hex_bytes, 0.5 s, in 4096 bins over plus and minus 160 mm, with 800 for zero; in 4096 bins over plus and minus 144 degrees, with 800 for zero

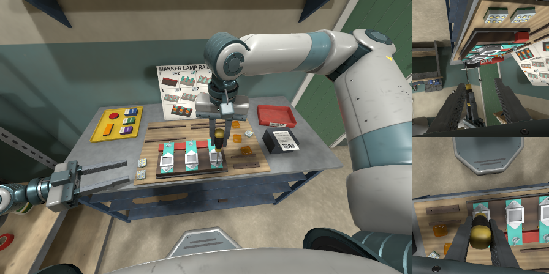R 44 358 291, 2 100 0, -99 2 15, 29. L -271 419 214, 86 26 43, -45 0 90, 54. Base. Camera 574, 0 75 66, 100 0 0

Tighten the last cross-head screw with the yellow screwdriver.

81A7DF7FD8027EB493D70800800800800800800935800800800
